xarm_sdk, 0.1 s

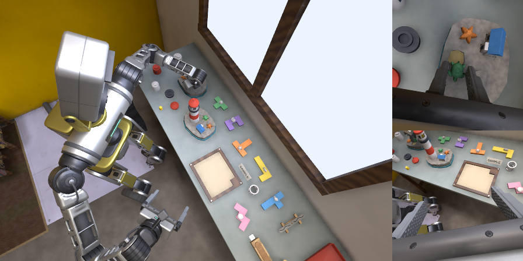R 392 -167 360, 10 73 -67, 99 -14 0, 110. L 202 497 75, -39 29 -87, 59 81 0, 30. Base. Camera 495 -199 1175, -13 36 -92, 94 34 0
right.set_servo_cartesian([391.8, -167.0, 359.7, 179.9, -47.7, 82.2])
right.set_gripper_position(850)
left.set_servo_cartesian([202.2, 497.1, 75.3, 179.8, -29.0, 144.1])
left.set_gripper_position(233)
base.move(0.0, 0.0, 0.0)

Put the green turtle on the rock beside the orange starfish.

right.set_servo_cartesian([392.0, -167.3, 359.7, 179.9, -47.7, 82.2])
left.set_servo_cartesian([201.2, 496.2, 75.4, 179.8, -29.0, 145.4])
left.set_gripper_position(188)
base.move(-0.2, 0.0, 0.0)
